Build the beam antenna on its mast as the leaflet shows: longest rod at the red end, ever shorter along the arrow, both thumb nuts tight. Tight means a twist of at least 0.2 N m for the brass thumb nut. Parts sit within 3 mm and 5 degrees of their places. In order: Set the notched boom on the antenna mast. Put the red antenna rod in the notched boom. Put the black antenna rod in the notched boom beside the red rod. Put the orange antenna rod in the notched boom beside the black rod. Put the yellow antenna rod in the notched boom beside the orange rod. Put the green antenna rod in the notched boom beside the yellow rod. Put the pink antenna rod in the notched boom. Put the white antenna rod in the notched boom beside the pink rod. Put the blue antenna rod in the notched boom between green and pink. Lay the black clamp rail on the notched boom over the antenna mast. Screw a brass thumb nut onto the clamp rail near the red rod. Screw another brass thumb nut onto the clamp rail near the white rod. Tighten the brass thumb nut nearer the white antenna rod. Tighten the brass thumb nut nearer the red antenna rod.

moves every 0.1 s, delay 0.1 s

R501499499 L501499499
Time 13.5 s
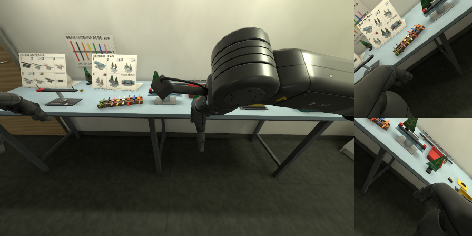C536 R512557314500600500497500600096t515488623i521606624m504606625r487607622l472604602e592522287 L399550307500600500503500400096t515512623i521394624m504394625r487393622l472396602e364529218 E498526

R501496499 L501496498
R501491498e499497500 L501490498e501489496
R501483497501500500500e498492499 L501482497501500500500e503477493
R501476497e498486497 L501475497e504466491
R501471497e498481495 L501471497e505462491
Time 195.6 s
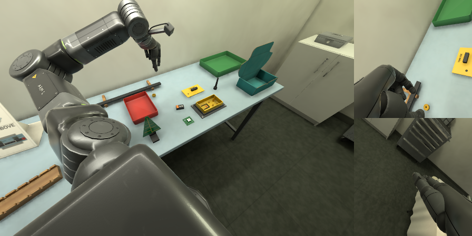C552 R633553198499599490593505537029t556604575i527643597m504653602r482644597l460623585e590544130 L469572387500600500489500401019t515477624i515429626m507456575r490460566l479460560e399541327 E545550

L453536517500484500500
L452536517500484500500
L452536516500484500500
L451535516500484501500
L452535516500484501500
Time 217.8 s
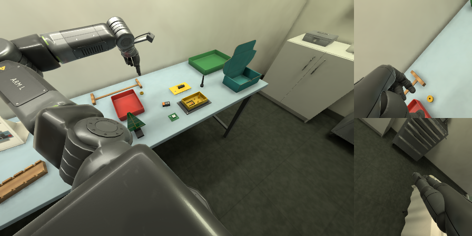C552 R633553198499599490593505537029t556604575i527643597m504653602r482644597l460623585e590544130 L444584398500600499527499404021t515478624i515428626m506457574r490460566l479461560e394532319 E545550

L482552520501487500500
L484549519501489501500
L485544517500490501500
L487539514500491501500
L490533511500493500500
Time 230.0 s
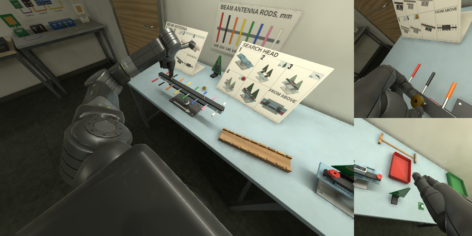C552 R633553198499599490593505537029t556604575i527643597m504653602r482644597l460623585e589544130 L486592405500600500526500403011t516472624i515437625m506455562r490457556l478458551e425567345 E545550

L502506501
L501506500
L500506500
L500505500
L500505500
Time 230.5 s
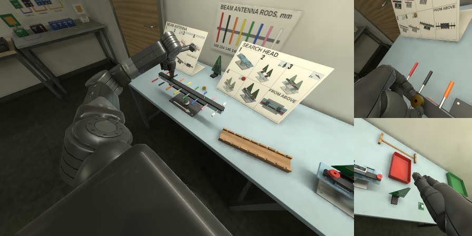C552 R633553198499599490593505537029t556604575i527643597m504653602r482644597l460623585e589544130 L486595405500600500526500403011t516472624i515437625m506455562r490457556l478458551e426567345 E545550

L500506500
L500505500500502500500
L500499500500500500500
hold
hold
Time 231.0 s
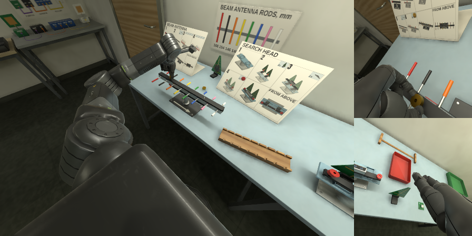C552 R633553198499599490593505537029t556604575i527643597m504653602r482644597l460623585e589544130 L486595405500600500526500403010t516471624i515436625m506455562r490457556l478458551e425568345 E545550

hold
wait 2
L500500501500523500500
L500500501499545500500
L499500500500559500500
L500500500500558499500
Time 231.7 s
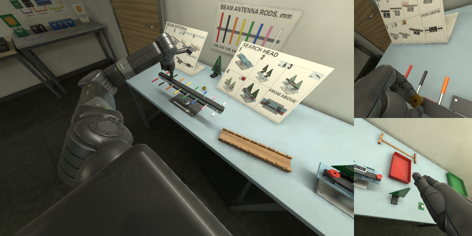C552 R633553198499599490593505537029t556604575i527643597m504653602r482644597l460623585e589544130 L486595405500600500500500400010t516471624i515437625m506455562r490457556l478458551e419565343 E545550

L500500500500552499500t499489497i502512497
L500499501500545499500
L501499501500530499500
L501499501500515499500
hold
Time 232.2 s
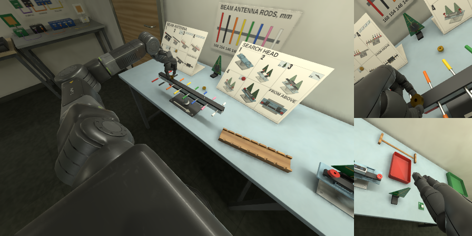C552 R633553198499599490593505537029t556604575i527643597m504653602r482644597l460623585e589544130 L486595405500600500430500428010t517470624i515436625m506455562r490457556l478458551e411558338 E545550

L500500500
hold
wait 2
Lt498490497i502513496
L500500500
hold
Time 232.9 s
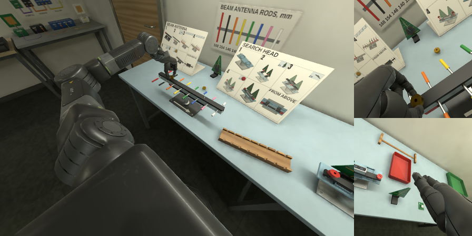C552 R633553198499599490593505537029t556604575i527643597m504653602r482644597l460623585e589544130 L486595405500600500428500431010t517470624i515436625m506455562r490457556l478458551e411558338 E545550

hold
L497500497t499494498i501508498
L495501495t500499500i500501500
L493501493t500501500i501500500
L492502492t500504500i500501499
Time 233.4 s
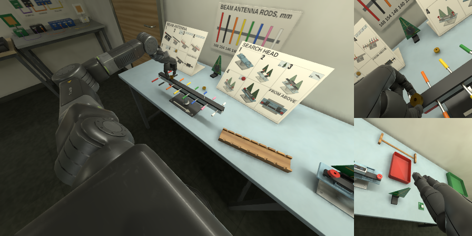C552 R633553198499599490593505537029t556604575i527643597m504653602r482644597l460623585e589544129 L486595404501600500428500431010t516469623i515433626m506455562r490457556l478458551e409556337 E545550

L491502491t500504500i500503499
L492502491t500504500i500505499
L496502490t500508501i502504499m500501503r500502502l500501502
L500503488t499512501i502502499m500501506r500501504l500501503
L501503487i503505498r500503505l501502506
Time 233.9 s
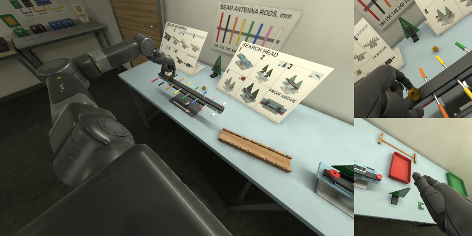C552 R633553198499599489593505537029t556604575i527643597m504653602r482644597l460623585e589544129 L483595401501600500428501431024t516475624i513418626m506455563r490458556l478458551e405550334 E545550

L500502487i502508499m500500506r500501506l500501504
L497500489i502511499m500500505r500500504l500500502
L495500492i500512499m500501505r500500504l500500502
L492499496i500511499r500500502
L490499500r500500502
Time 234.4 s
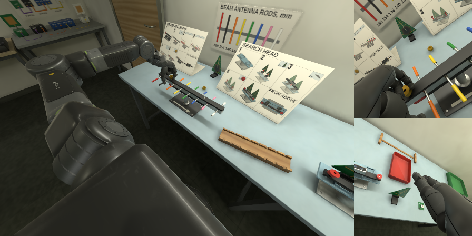C552 R633553198499599490593505537029t556604575i527643597m504653602r482644597l460623585e589544130 L483596396500600500428500431031t515485625i517421625m506456572r490459564l478460557e403546333 E545550

L488499504i499502500l501500501
L490500507i498499501r500500501
L491500510i498497501
L493501512i498495501l500501501
L495501513i498493501
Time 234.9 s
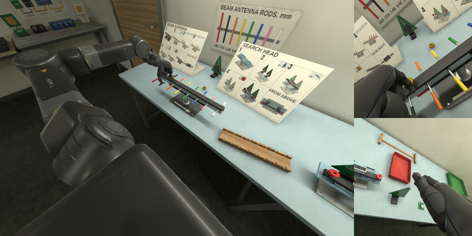C552 R633553198499599490593505537029t556604575i527643597m504653602r482644597l460623585e589544130 L479596398500600500428500431027t515485625i516429625m506457574r490460566l479460558e402542331 E545550

L499501512i498492501
L503501510i498491501
L507501508i499491501
L510500505i500491500
L512500502
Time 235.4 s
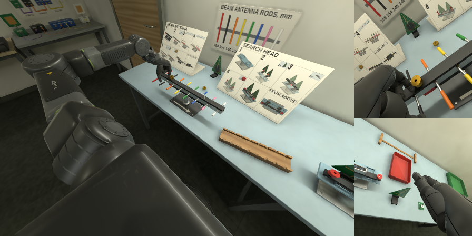C552 R633553198499599490593505537029t556604575i527643597m504653602r482644597l460623585e590544130 L478596402500600500428500431030t515485625i514423626m506457574r490460566l478461559e404546333 E545550

L514499497
L514499494
L512499490i502501500
L510499488i503504500
L507499487i503507500
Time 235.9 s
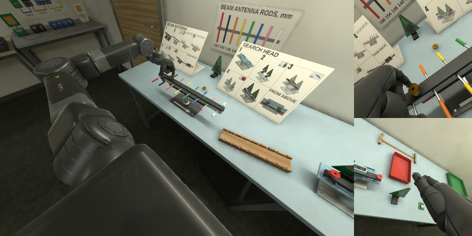C552 R633553198499599489593505537029t556604575i527643597m504653602r482644597l460623585e589544129 L482596401500600500428500430035t515485625i513413625m506457574r490460566l478461559e406550334 E545550

L503500488i502510500
L499500489i501511500
L495500492i501512500
L492499496i500511500
L489499500
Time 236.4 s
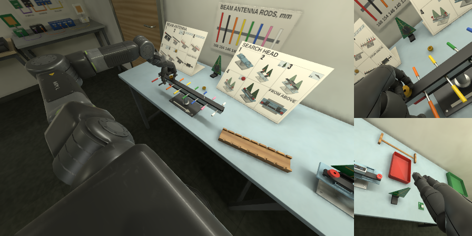C552 R633553198499599490593505537029t556604575i527643597m504653602r482644597l460623585e589544130 L483596396500600500428500431032t515485625i516419625m506457574r490460566l478461559e403546333 E545550

L489500504
L489500507i499500500
L491500510i498498500
L492501512i498496500
L496501513i498494500
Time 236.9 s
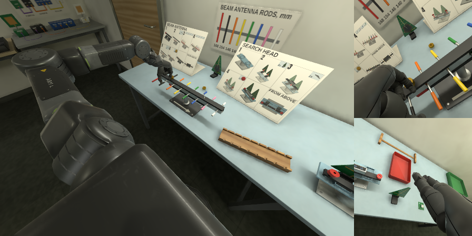C552 R633553198499599490593505537029t556604575i527643597m504653602r482644597l460623585e589544130 L478596397500600500428500431027t515485625i516429625m506457574r490460566l478461559e402542331 E545550

L499501513i498492500
L503501511i498491501
L506500509i499491501
L510500505i499491500
L512500501i500493500
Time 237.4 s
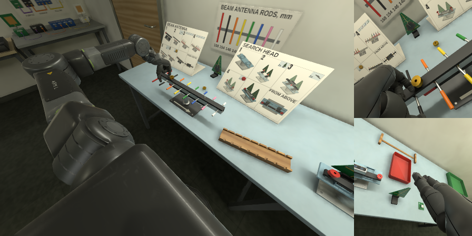C552 R633553198499599490593505537029t556604575i527643597m504653602r482644597l460623585e590544130 L478596402500600500428500431029t515485625i514424625m506457574r490460566l478461559e404546333 E545550

L513499497i501495500
L513499494
L512499490i502501500
L511499488i503504500
Li503507500
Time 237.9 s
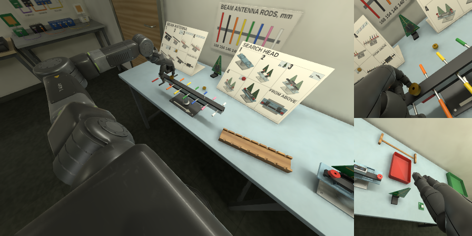C552 R633553198499599489593505537029t556604575i527643597m504653602r482644597l460623585e590544129 L482596401500600500428500430035t515485625i513413625m506457574r490460566l478461559e405550334 E545550

Li503511500
L501500498i502512500
Li501512500
Li500512500
Li499512500
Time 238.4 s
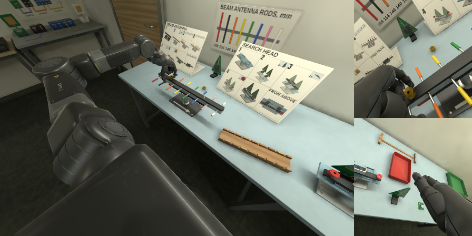C552 R633553198499599490593505537029t556604575i527643597m504653602r482644597l460623585e589544130 L484596399501600500428500431034t515485625i517416625m506457574r490460566l478461559e405549334 E545550

Li499512500
Li499512499
Li499513499
Li499513498
hold
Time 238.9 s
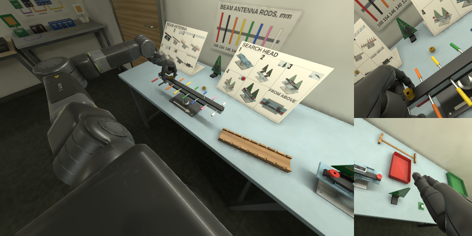C552 R633553198499599490593505537029t556604575i527643597m504653602r482644597l460623585e589544130 L484596399501600500427500431032t515485625i516419626m506457574r490460566l478461559e405549334 E545550

hold
hold
Li499511499
hold
hold
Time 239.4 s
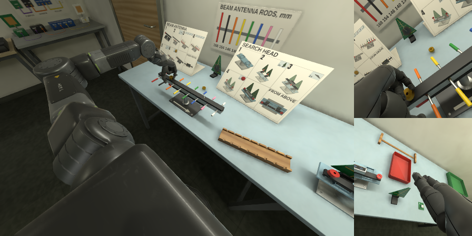C552 R633553198499599490593505537029t556604575i527643597m504653602r482644597l460623585e589544130 L484596399501600500427500431031t515485625i516421625m506457574r490460566l478461559e405550334 E545550

L496500497i499511498
L495500494
L494500493
L492499495
L491499498i499502500
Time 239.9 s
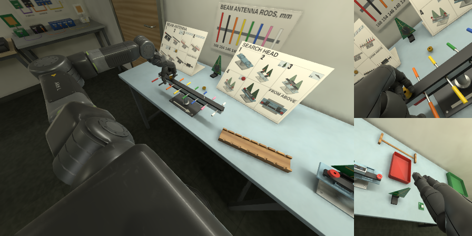C552 R633553198499599490593505537029t556604575i527643597m504653602r482644597l460623585e589544130 L484596397500600500427500431027t515485625i515429624m506457574r490460566l478461559e404547333 E545550

L490500501i499499501
L490500503i500493501
L490500506i500492501
L491500509i500491501
L493500512i499491501
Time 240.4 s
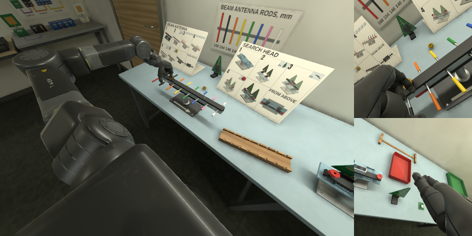C552 R633553198499599490593505537029t556604575i527643597m504653602r482644597l460623585e589544130 L479596397500600500428500431027t515485625i516428625m506457574r490460566l478461559e402542331 E545550

L496500513i499490501
L500501513i499489500
L504501511i499489500
L507501509
L511500505i500491500
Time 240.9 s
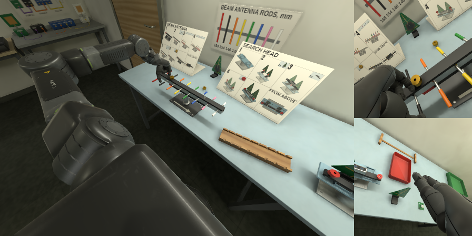C552 R633553198499599490593505537029t556604575i527643597m504653602r482644597l460623585e590544130 L477596401500600500428500431030t515485625i515423625m506457574r490460566l478461559e403545332 E545550

L512499501
L513498497i500499500
L512498494i500502500
L512500490i501504500
L509500489i502507500
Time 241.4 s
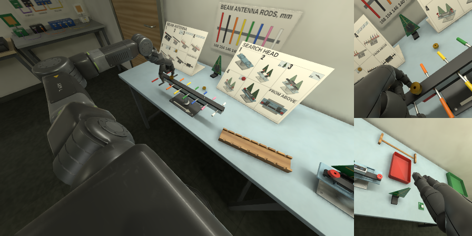C552 R633553198499599489593505537029t556604575i527643597m504653602r482644597l460623585e589544130 L481596402500600500428500431035t515485625i513413625m506457574r490460566l478461559e405549334 E545550

L505500488i502509500
L502500488i502511500
L498500490i501512500
L494500493i501512500
L491500496i500510499
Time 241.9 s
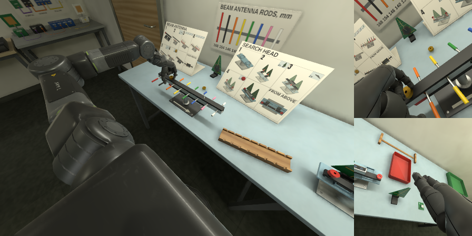C552 R633553198499599490593505537029t556604575i527643597m504653602r482644597l460623585e589544130 L484596397501600500428500431033t515485625i516417625m506457574r490460566l478461559e404547333 E545550

L489500500i500507499
L488500504i499503499
L489500507i499497501
L491500510i499495501
L494500511i499494501
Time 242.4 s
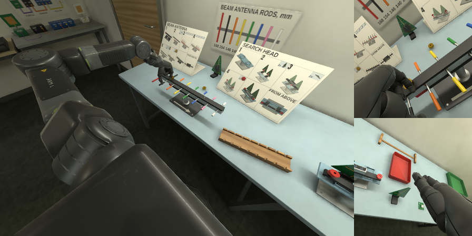C552 R633553198499599490593505537029t556604575i527643597m504653602r482644597l460623585e589544130 L479596397500600500428500431028t515485625i516428625m506457574r490460566l478461559e402542331 E545550

L497500512i498492501
L499501513i498491501
L503501511i498491500
L506501508i499491500
L510500504i500492500
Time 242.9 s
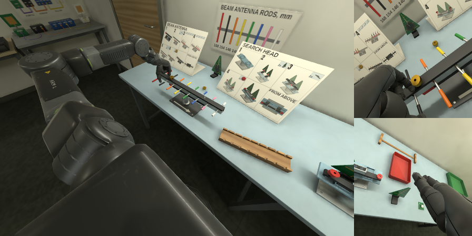C552 R633553198499599490593505537029t556604575i527643597m504653602r482644597l460623585e590544130 L477596401500600500428500431029t515485625i514424626m506457574r490460566l478461559e403545332 E545550

L512499501
L514499497
L513499494
L512499490i502502500
L510499488i503505500
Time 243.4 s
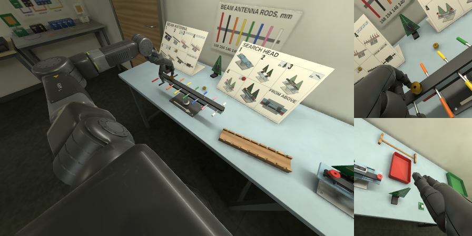C552 R633553198499599489593505537029t556604575i527643597m504653602r482644597l460623585e589544129 L481596402500600500428500431034t515485625i513414625m506457574r490460566l478461559e405549334 E545550

L507499487i503508500
L503500487i502511500
L498500489i501512499
L494500492i501512499
L491500496i500511499
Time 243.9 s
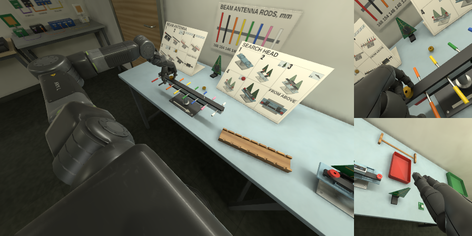C552 R633553198499599490593505537029t556604575i527643597m504653602r482644597l460623585e589544130 L483596397500600500428500431033t515485625i516416625m506457574r490460566l478461559e404547333 E545550

L490499500
L489500504i499502500
L491500506i499499501
L494500505i499496501
Li499495501
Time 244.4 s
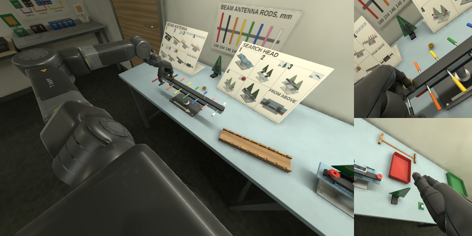C552 R633553198499599490593505537029t556604575i527643597m504653602r482644597l460623585e589544130 L479596397500600500428500431028t515485625i516427625m506457574r490460566l478461559e402542331 E545550

L500500502i499494501
Li499494501
Li499493500
L500500504i499492500
L498500508i498491500
L497500511i498490500
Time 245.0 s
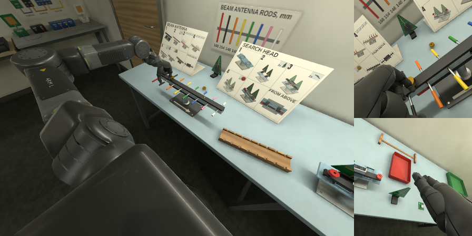C552 R633553198499599490593505537029t556604575i527643597m504653602r482644597l460623585e590544130 L478596397500600500428500431028t515485625i516426625m506457574r490460566l478461559e402541331 E545550

L498501513i498489500
L502501512i499489500
L505501510i499490500
L509500506i500492500
L511500502
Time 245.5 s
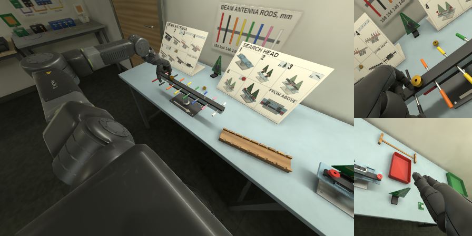C552 R633553198499599490593505537029t556604575i527643597m504653602r482644597l460623585e590544130 L477596402500600500428500431032t515485625i514418625m506457574r490460566l478461559e404545332 E545550

L512498499i501502500
L512499495i501505500
L512499492i502506500
L511499489i502507500
L508499487i503510500
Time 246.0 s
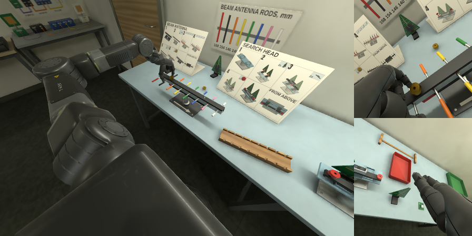C552 R633553198499599489593505537029t556604575i527643597m504653602r482644597l460623585e590544129 L482596401500600500428500431035t515485625i513413625m506457574r490460566l478461559e405549334 E545550

L504499486i503512500
L500499488i502513500
L496500490i501513500
L492500494i500511500
L490500498
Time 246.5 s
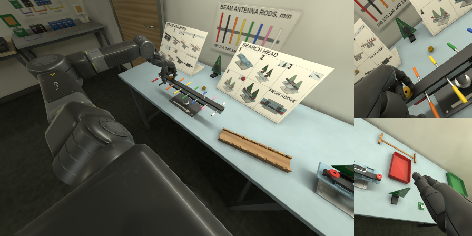C552 R633553198499599490593505537029t556604575i527643597m504653602r482644597l460623585e589544130 L483596396500600500428500431031t515485625i517422625m506457574r490460566l478461559e403546333 E545550

L490500502i499498500
L490500505i499494500
L491500508i499494500
L492500510i499494500
L494500512i498493500
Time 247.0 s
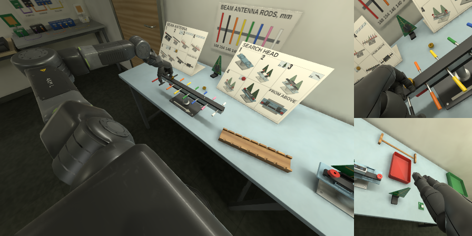C552 R633553198499599490593505537029t556604575i527643597m504653602r482644597l460623585e589544130 L479596397500600500428500431028t515485625i516426625m506457574r490460566l478461559e402541331 E545550

L497501513i498492500
L501501513i498492500
L505500511i499491501
L509500507
L511500503i500493500
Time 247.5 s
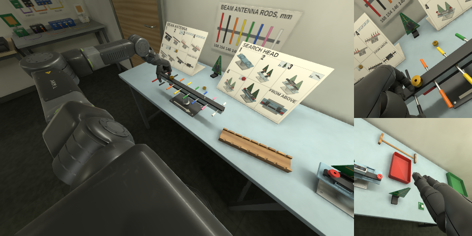C552 R633553198499599490593505537029t556604575i527643597m504653602r482644597l460623585e590544130 L477596402500600500428500431030t515485625i514422625m506457574r490460566l478461559e404545332 E545550

L512499499
L512499495i501500500
L512499492i502502500
L511499489i502504500
L509499487i503508500
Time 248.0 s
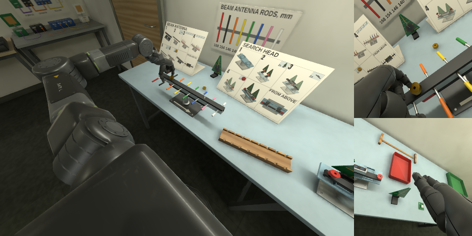C552 R633553198499599489593505537029t556604575i527643597m504653602r482644597l460623585e590544129 L482596401500600500428500431035t515485625i513413625m506457574r490460566l478461559e405549334 E545550

L506499486i503511500
L501500487i503513500
L496500490i502513500
L492500494i501511500
L491499499i500506500
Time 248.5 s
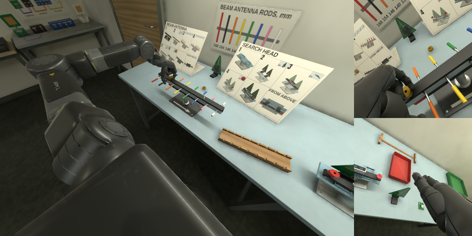C552 R633553198499599490593505537029t556604575i527643597m504653602r482644597l460623585e589544130 L483596396500600500428500431031t515485625i517422625m506457574r490460566l478461559e403546333 E545550

L490500502i499501500
L490500505i498496500
L491500508i499494500
L492499511i498493500
L495500512
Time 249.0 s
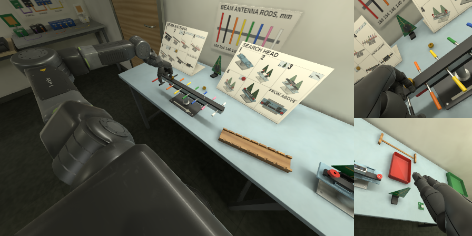C552 R633553198499599490593505537029t556604575i527643597m504653602r482644597l460623585e589544130 L479596397500600500428500431028t515485625i516426625m506457574r490460566l478461559e402541331 E545550

L498501512i498493501
L501501512i499491501
L505500510
L509500506i500493500
L511500502
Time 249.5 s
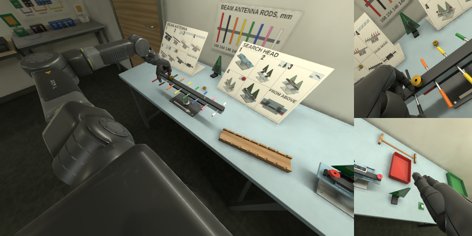C552 R633553198499599490593505537029t556604575i527643597m504653602r482644597l460623585e590544130 L477596402500600500428500431031t515485625i514420626m506457574r490460566l478461559e404545332 E545550

L510499500
Li501498500
Li502499500
hold
Li503500500
L505498499t500497500i502502500
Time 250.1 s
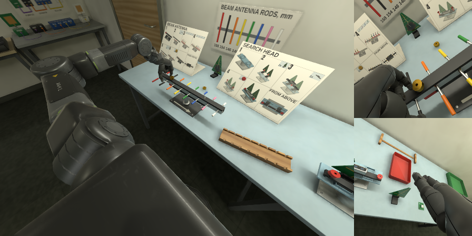C552 R633553198499599490593505537029t556604575i527643597m504653602r482644597l460623585e590544130 L480596403500600500428500430032t515485625i513419625m506457574r490460566l478461559e405549333 E545550

L508491501t500495500i502505500
L512484504t500495500i501505500
L518480507500499500500t500496500i501505500
L521484509500497500500t500501500i500502500
L527491510500494500500t500492498i501508499r500500499
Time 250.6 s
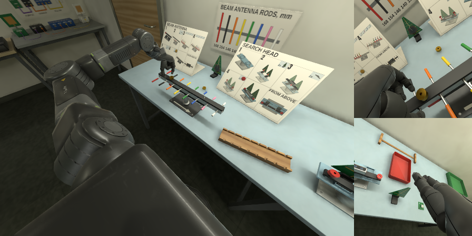C552 R633553198499599490593505537029t556604575i527643597m504653602r482644597l460623585e589544130 L483591405500600500429500430024t515480625i515425625m506457574r490460566l478461559e408554336 E545550

L533497511500492500500t500499500i500502500r500501500
L543500513500489501500t501493499i501506499r500500499
L552500515501487501500t500503501i500499501r500500501
L558499516501485501500
L560500516501484500500
